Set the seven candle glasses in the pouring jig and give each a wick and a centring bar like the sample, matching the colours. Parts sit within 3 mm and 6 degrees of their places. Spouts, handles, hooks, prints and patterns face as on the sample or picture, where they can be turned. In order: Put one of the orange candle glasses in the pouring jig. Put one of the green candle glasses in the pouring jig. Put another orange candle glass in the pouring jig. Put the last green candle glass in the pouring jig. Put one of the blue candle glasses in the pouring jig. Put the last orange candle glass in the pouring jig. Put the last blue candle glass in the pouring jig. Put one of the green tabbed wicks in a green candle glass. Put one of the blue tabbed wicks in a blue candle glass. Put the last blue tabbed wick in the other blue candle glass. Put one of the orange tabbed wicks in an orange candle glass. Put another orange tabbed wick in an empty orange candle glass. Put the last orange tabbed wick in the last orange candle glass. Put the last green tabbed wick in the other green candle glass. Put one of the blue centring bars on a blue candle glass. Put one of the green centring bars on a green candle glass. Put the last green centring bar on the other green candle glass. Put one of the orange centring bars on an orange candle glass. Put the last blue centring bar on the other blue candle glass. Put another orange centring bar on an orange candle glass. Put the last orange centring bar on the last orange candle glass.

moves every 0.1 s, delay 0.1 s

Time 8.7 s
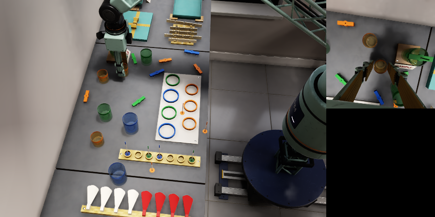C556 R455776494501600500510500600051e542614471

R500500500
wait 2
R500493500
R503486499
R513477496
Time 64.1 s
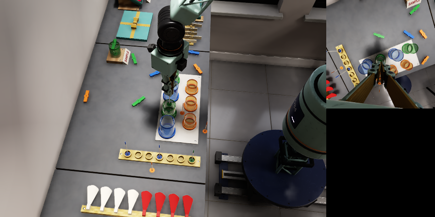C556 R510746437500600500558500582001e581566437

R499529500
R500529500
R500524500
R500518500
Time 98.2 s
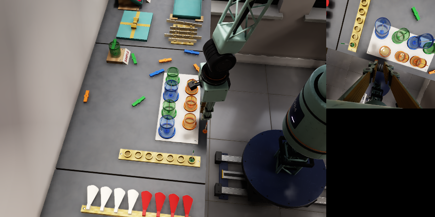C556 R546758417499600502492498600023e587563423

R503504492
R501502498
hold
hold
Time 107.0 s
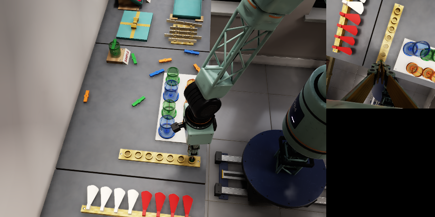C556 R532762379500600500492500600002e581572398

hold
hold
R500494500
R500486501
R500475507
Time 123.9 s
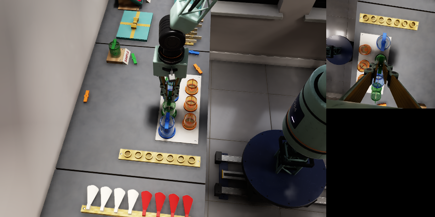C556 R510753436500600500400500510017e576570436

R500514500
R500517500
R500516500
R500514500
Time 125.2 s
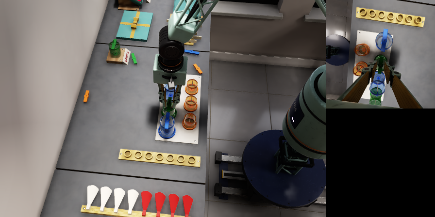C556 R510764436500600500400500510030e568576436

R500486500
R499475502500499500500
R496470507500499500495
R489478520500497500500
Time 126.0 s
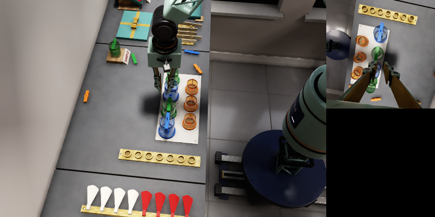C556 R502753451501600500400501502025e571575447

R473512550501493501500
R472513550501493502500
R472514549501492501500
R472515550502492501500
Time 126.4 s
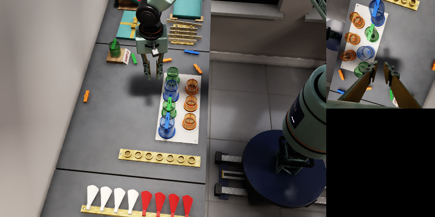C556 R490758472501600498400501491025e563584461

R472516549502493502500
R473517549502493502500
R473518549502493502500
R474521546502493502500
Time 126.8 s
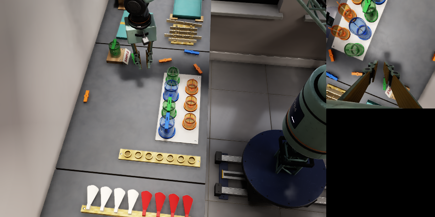C556 R478764493502600498402501480025e555596473

R476522543502494502500
R481522534502495502500
R486521523
R493515512502498502500
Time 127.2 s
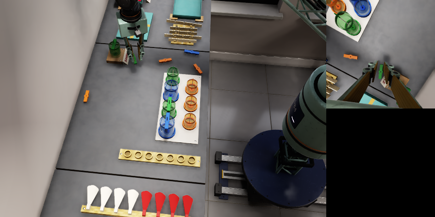C556 R469773509502600499404501472025e549609482

R497509505
hold
hold
hold
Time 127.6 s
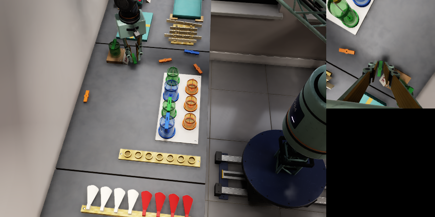C556 R468777511500600500404500471025e548610483

hold
R500503499
R500506499
R500510499
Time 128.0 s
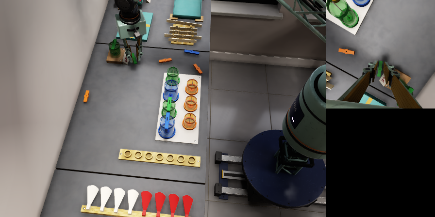C556 R468777511500600500404500471025e548610483

R500511500
R500509500
R500505500
hold
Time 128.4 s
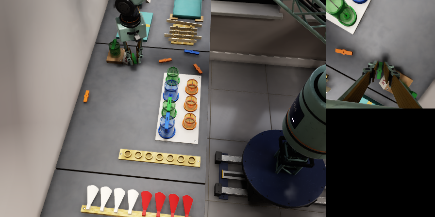C556 R468781511500600500404500471025e546613483

R500500500500500500485
hold
hold
hold
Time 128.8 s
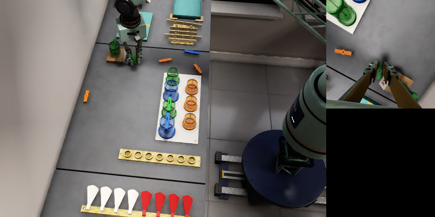C556 R468781511500600500404500471015e546613483

hold
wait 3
R500493500
R502485499
R511475492500503500500
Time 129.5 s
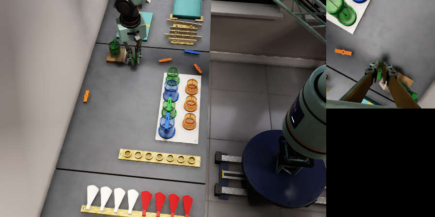C556 R468781511500600500404500471013e547612483

R521469484500505500500
R531467477500507499500
R537470473499509499500
R541474469499510498500
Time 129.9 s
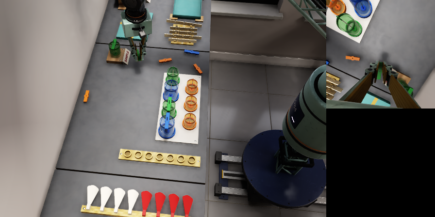C556 R476768505498600501403499477013e555599478

R542475468499510498500
R542477468499510497500
R543479469498510497500
R542481469498510497500
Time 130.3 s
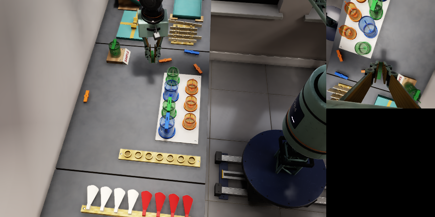C556 R494758492498600501400498492013e567582470

R540485470498510497500
R534493475499508497500
R526499481499506498500
R514503489499504498500
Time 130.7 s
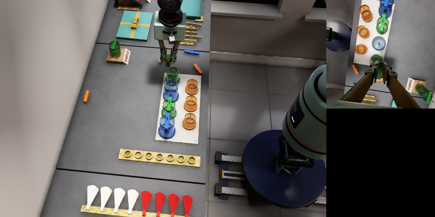C556 R512752479498600501400498507013e579570461

R506504495
hold
R500502500
hold
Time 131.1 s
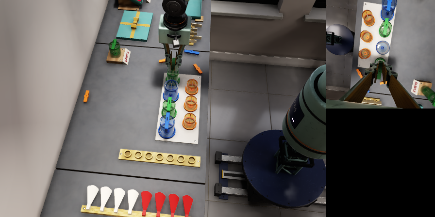C556 R514753477500600500400500509013e578570461

hold
R500502500
R500506500
R500511500
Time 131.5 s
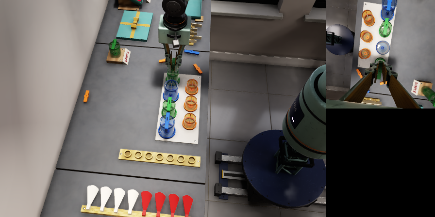C556 R514753477500600500400500509013e578571461

R500514500
R500516500
R500516500
R500515500
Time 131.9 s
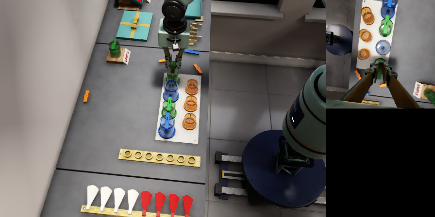C556 R514760477500600500400500509013e573575462

R500512500
R500508500
R500504500500500500512
hold
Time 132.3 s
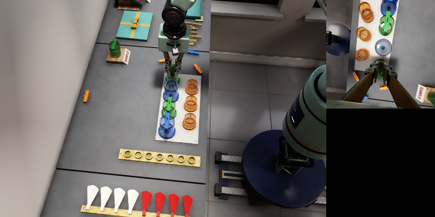C556 R514764477500600500400500509013e571577463

hold
hold
hold
hold
R500496500
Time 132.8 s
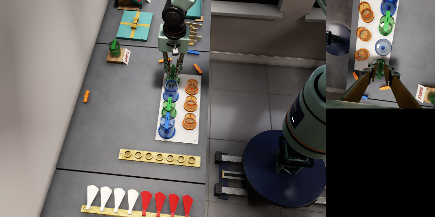C556 R514764477500600500400500509026e571577463

R501489500500500500508
R501477501
R503470502500498500500
R510473508500494500500
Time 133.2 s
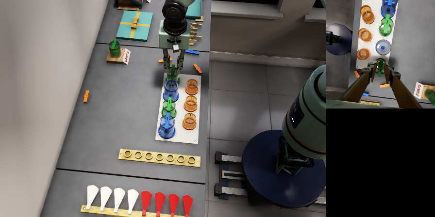C556 R515756477500600500400500508034e577572462

R519483514500490500500
R527494520499486500500
R531502523500484499500
R533512525500483499500
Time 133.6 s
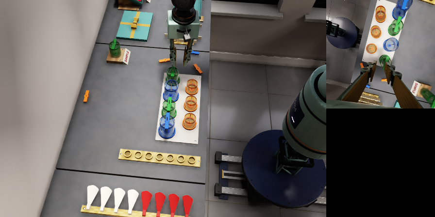C556 R523751483499600500400499492034e583567465

R532519524500483499500
R532526524501483499500
R531531523501483499500
R528533520501486499500
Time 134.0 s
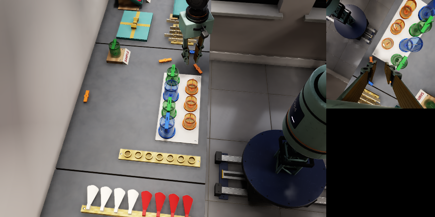C556 R537760494499600499405499467034e585568474

R523533517501489499500
R514530510501492499500
R508525506501495499500
R503515502
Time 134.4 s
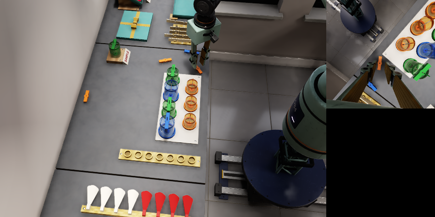C556 R545774500500600499412499453034e580576484

R501507500
hold
R500500500
hold
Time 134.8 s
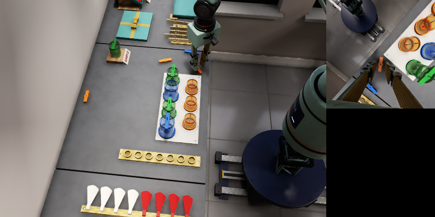C556 R546777500500600500412500453034e577579486

hold
R500503500
R500506500500499500500
R499510501
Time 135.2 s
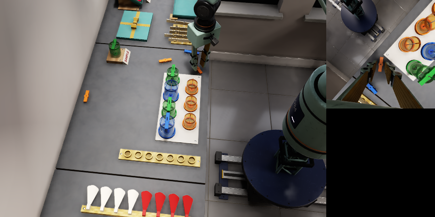C556 R546777500500600500412500453034e576579486

R500511500500499500478
R500509500
R500504500
R500501500
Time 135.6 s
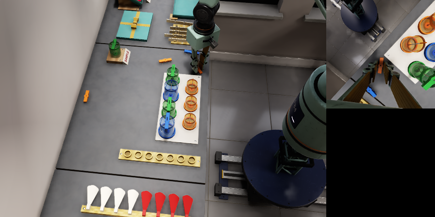C556 R546781501500600500413500451018e573583487

hold
hold
hold
R500494500
R499485499500501500500
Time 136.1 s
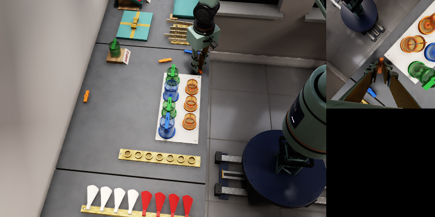C556 R546781500500600500413500451017e574582487

R498472493500504500500
R496463485500508500500
R493459475500513500500
R491462468500517499500
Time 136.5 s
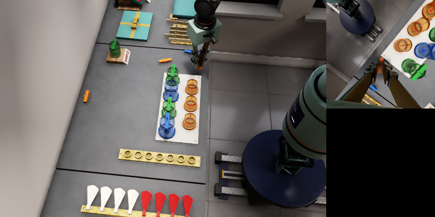C556 R545768496499600500409500459017e580574481

R490468464499519499500
R490474463499519499500
R490484464498519500500
R489493464498519500500
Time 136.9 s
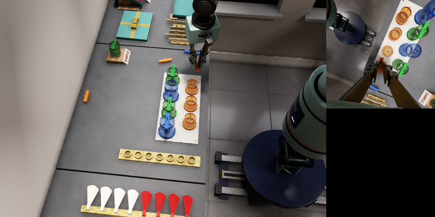C556 R540755481500600502401500486017e588564467

R491501469498516500500
R493506475498513500500
R496507486498508501500
R498506494499504501500
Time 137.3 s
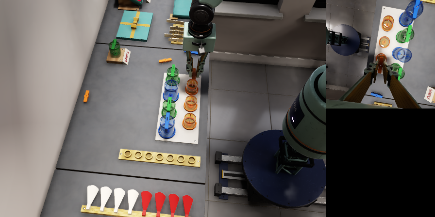C556 R537756469500600501400500508017e586564458

R500503498499501500500
hold
hold
hold
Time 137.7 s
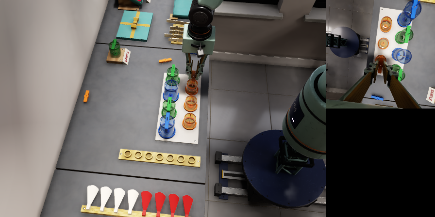C556 R537757468500600500400500509017e585565458

R500502500
R500506500
R500511500
R500514500
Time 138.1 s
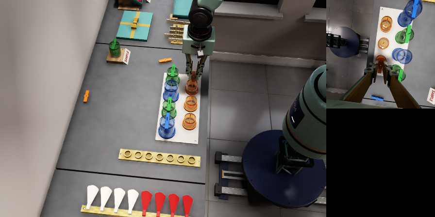C556 R537759468500600500400500509017e584566458

R500516500
R500517500
R500515500
R500512500
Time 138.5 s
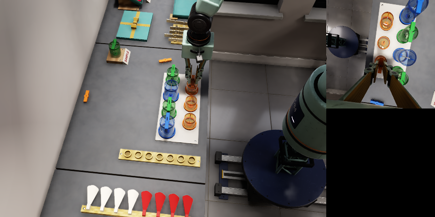C556 R537765468501600500400501509017e578570459

R500507500
R500503500500500501513
hold
hold
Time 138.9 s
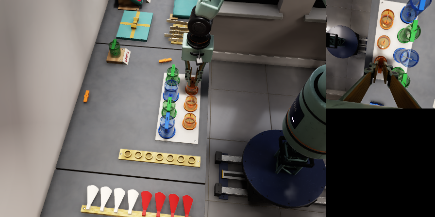C556 R537768468500600500400500509023e576572460

hold
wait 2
R500494500
R500486501500500500540
R501475505500500500540
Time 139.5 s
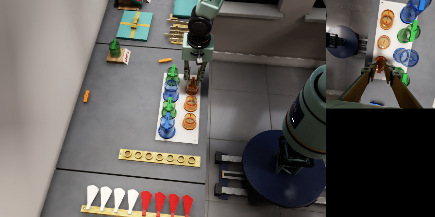C556 R537767468500600500400500509031e576572460

R501470511500501500540
R501477523500502499540
R501490535500503499536
R501504547500503500500
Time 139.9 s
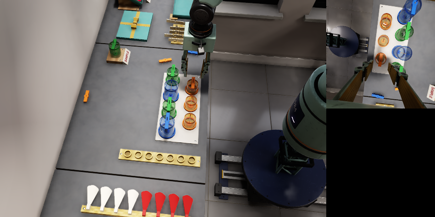C556 R538756473499600500401500511068e586565461

R503510552500503500500
R502515555501504500500
R502517555501504500500
R503518554502504500500
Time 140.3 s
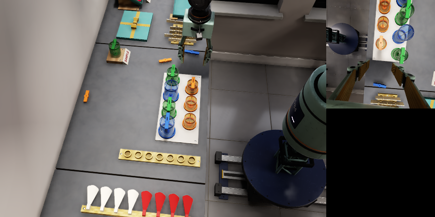C556 R538760494500600498401500516089e585569476

R503519555502504500500
R502521552502503500500
R503523548502503500500
R502522537503503500500
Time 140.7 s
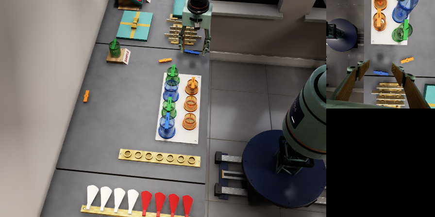C556 R539767517500600498402501521089e583577492

R501520526
R501514513
R500508505
R500503501
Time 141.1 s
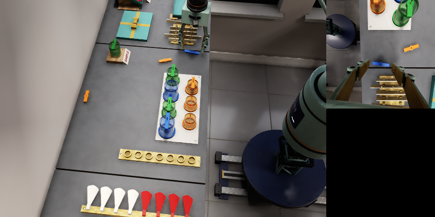C556 R540775528500600498403501523089e581584502

hold
hold
hold
R500504500
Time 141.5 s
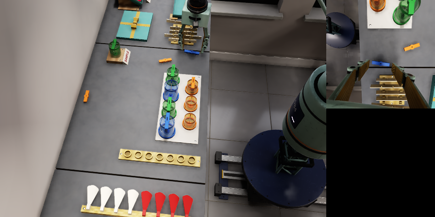C556 R540776529500600500403500523089e580584502

R500507500
R499511500
R500511500
R500509500
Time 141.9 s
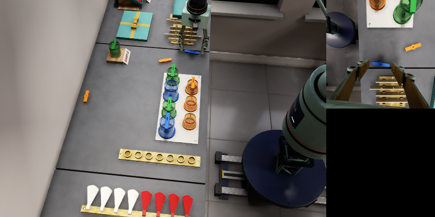C556 R539779529500600500403500523089e578586503

hold
R500501500
hold
R500501500500500500483
hold
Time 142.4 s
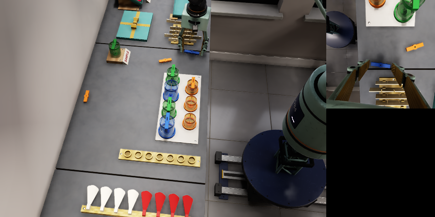C556 R539781529500600500403500523089e577588503

R500500500
hold
hold
hold
